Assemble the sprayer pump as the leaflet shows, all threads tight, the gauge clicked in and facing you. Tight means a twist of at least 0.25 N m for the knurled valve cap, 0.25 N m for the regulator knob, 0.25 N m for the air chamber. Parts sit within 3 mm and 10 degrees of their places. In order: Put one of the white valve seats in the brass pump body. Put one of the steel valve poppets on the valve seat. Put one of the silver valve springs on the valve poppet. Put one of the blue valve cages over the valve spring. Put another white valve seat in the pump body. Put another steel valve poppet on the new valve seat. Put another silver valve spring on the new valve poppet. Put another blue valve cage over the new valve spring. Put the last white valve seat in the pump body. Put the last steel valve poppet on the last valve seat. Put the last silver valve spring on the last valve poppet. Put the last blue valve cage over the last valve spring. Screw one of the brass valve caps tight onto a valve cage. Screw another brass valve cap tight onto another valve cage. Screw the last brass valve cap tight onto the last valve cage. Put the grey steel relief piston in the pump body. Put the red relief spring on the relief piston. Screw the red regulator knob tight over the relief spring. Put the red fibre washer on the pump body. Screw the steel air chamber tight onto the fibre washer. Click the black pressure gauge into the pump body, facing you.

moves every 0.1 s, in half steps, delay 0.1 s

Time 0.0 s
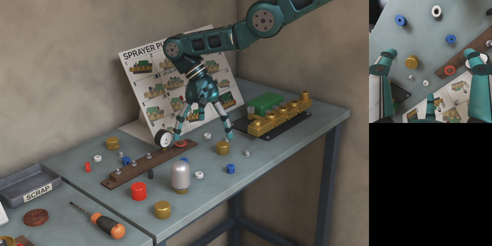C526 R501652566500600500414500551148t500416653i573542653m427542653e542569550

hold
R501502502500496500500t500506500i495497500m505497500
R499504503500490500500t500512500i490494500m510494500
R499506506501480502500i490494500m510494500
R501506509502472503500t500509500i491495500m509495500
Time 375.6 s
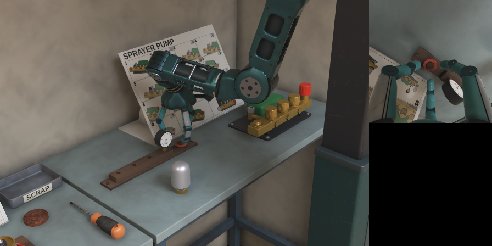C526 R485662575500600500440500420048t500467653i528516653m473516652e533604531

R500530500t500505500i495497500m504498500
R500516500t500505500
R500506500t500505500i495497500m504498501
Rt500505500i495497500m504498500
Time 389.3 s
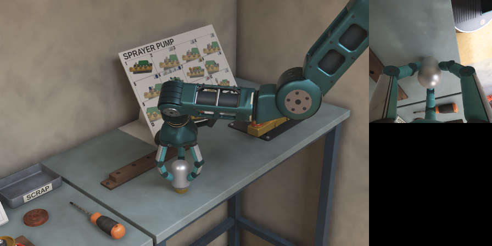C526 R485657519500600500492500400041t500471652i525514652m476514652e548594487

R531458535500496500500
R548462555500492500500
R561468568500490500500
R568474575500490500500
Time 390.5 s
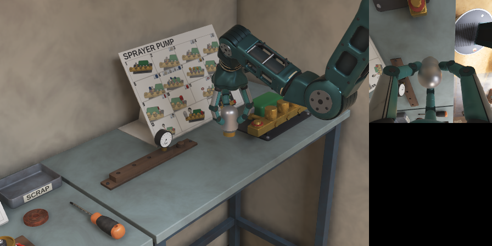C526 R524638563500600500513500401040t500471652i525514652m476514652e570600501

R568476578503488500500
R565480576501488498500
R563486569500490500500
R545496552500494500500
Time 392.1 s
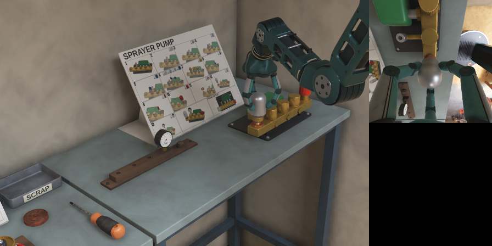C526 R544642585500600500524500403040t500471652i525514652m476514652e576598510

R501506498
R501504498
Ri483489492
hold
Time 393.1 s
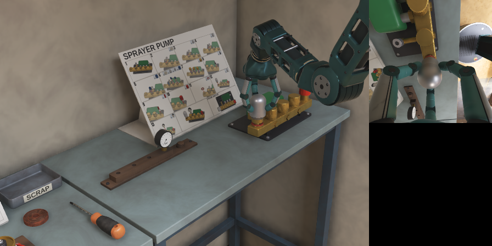C526 R543643585500600500490500401040t500470652i524514652m476514652e573597511

R498504499500616500500
R498504499500618500500
R498504499498618499500t500511497i487492495m513492495
R500504500498616499500t500504499i496497499m505497499
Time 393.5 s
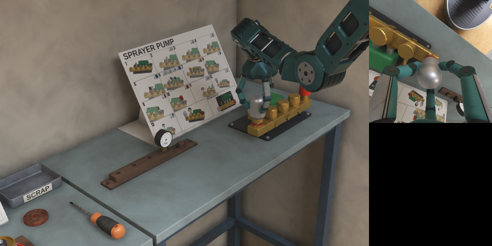C526 R543643586499600501417500444040t500471652i524514652m476514652e564589520

R500504500498600499500t500499500i501500500m499500500
R501502498498520499500t500499500
R501502498498434499500t500498500i501501500m499501500
R501498498498392499500t500498500i502501500m498501500
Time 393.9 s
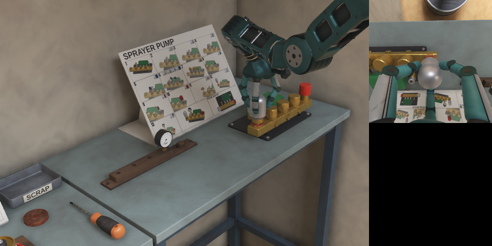C526 R543644586500600500409500459045t500468652i526515652m474515652e563587523

R501494498500384500500t500496500i503502500m497502500
R501496498500386500500
R501500498500386500500t500503500i498499500m502499500
R502502501502384501500
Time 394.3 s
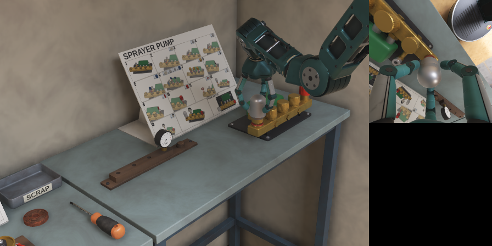C526 R543643585501600499473499404050t500465652i528516652m472516652e571596513

R502500501502392501500t500505500
R502498501502434501500t500501499i498499499m502499499
R500500500502486501500t500506498i491495497m508495497
R500502497499546502500t500511496i485492494m515491494
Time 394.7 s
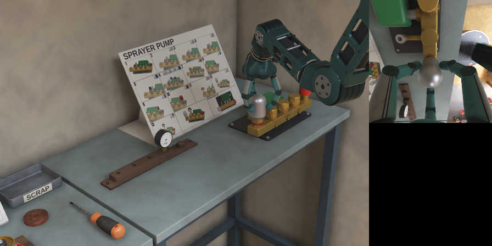C526 R543643586500600501522500402044t500469652i526515652m474515652e576598510

R500502497497592500500t500513495i483490492m517490492
R500500500500612500500i484491493m516491493
R500500500501616498500i485491493
R500500500500618500500t500512496
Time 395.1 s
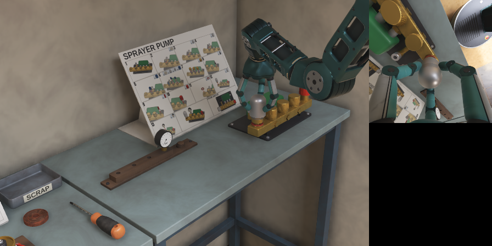C526 R543643586499600500449500414041t500470651i524514651m475514652e569594515

R500500500498616499500t500509497i489493495m512493495
R500500500498614499500t500503499i496498499m504498499
R500500500500600497500t500499500i501500500m499500500
R500500500500520497500t500499500i501501500
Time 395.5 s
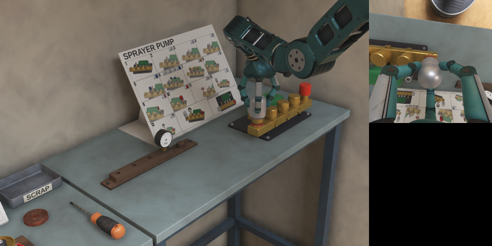C526 R543643586500600500402500480043t500469652i525515652m474515652e561584526

R501500498500432500500t500498500i501501500m499501500
R501498498499392502500t500498500i501501500m498501500
R501498498500384500500t500498500
R500500500502382501500
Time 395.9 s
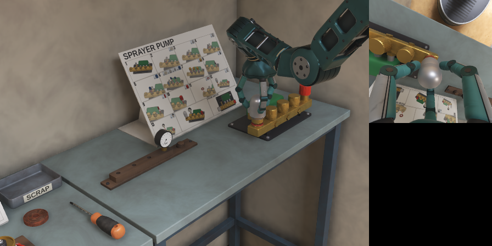C526 R543643585500600499435499424047t500467652i527515652m472516652e567592517

R500500500502384501500t500501501i499499501m502499501
R502500501502386501500t500503501i498499501
R502500501502394501500m503498500
R500498503502434501500t500501499i498499499
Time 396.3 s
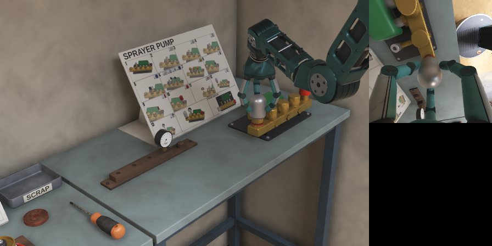C526 R543643585501600499514499401045t500468653i526515653m474515653e575598510

R500498500502484501500t500506498i492496497m508495497
R500500500502544501500t500511496i486492494m515492494
R500500500499592502500t500513496i484491493m517490492
R500500500500612500500i485491493
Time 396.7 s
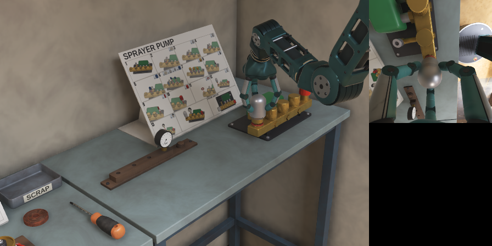C526 R543643585500600499489499401041t500469652i524514652m475514652e573597511

R500500500500614500500
R500500500500616500500
R500500500500616500500i486492494
R500500500498616499500
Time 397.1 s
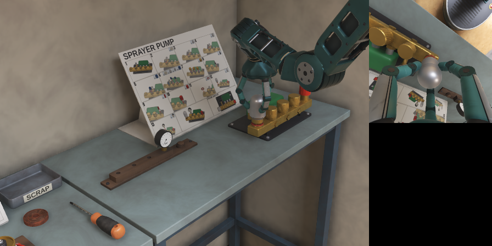C526 R543643586499600500417500444040t500470652i523514651m475514652e564589520

R502498501498608499500
R503498500498566499500
R503498500500524500500
Rt500510496i487492494m514491493
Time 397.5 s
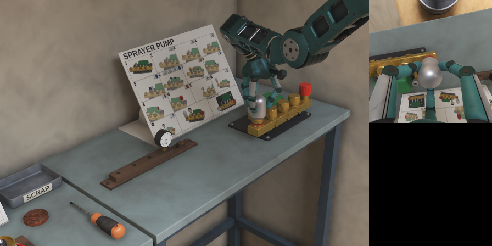C526 R543643586500600500400500493040t500470652i524514652m476514652e560581528

hold
Rt500508497i490494496m511493495
Rt500503499i497498499m504498499
R503498500500490500500t500499500i501500500m499500500
R501500498500450500500t500499500
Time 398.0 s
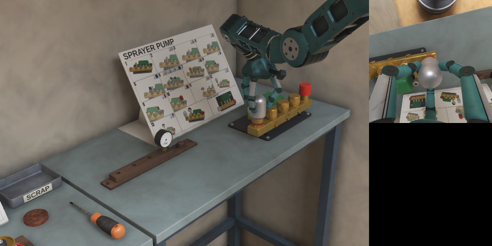C526 R543643586500600500400500493042t500469652i524514652m475515652e560582528

R501500498499406502500t500498500i501501500m499501500
R501500498500386503500t500497500i501501500m498501500
R501500498502384501500t500497500i502501500m498501500
R500500500503384500500
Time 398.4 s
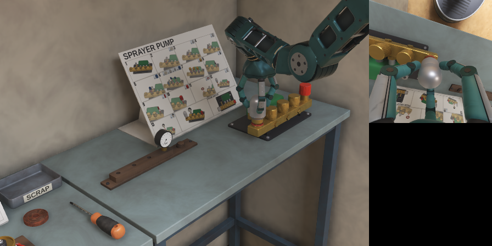C526 R543643585500600499427499432047t500466652i526515652m472516653e567592517

R499500502502384501500t500502501i499499501m503498500
R500500500502384501500t500503501
R502498501502392501500t500504500i498499500
R500498503503434503500t500501499i498499499
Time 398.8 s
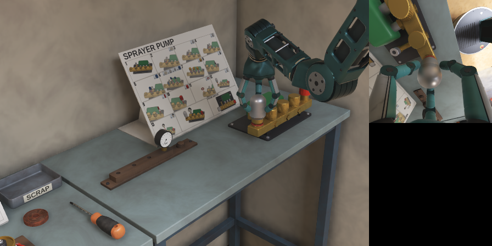C526 R543643585501600499505499400045t500467653i526515653m474515653e575598511

R499500502502486504500t500506498i492495497m508496497
R500500500499544502500t500510497i486492494m514492494
R498500499499590502500t500513495i482490492m518489491
R497500500500612500500i484491493
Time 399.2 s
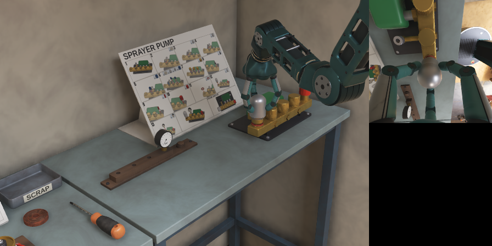C526 R544643585500600499500499400041t500470652i523513652m475514652e573597511

R499500502501616498500i485491493m517490492
R499498502501616498500t500512496
R500498500500616500500t500509497i488493495m513493495
R502500501498616499500t500503499i496498499m504497499
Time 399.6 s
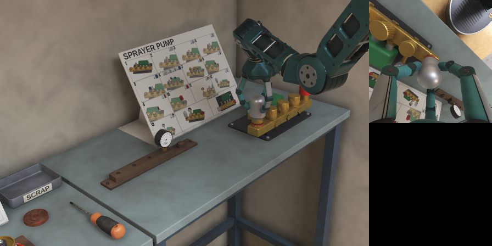C526 R543643585499600500424500435040t500470651i523513651m476514652e564590520

R502498501498600499500t500499500i501500500m499500500
R502498501500520500500i501501500
R503500500500432500500t500498500i501501500m499501500
R503500497500390500500t500498500i501501500m498501500
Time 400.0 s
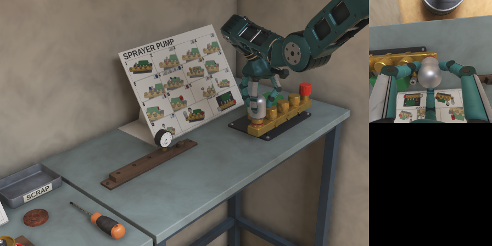C526 R543643586500600500405500469044t500468652i526515652m474515652e563587523

R501498498500384500500t500497500
R500500500500384500500
R500502500500384500500t500501501i499499500m502499500
R500502500502384501500t500503501m500500501
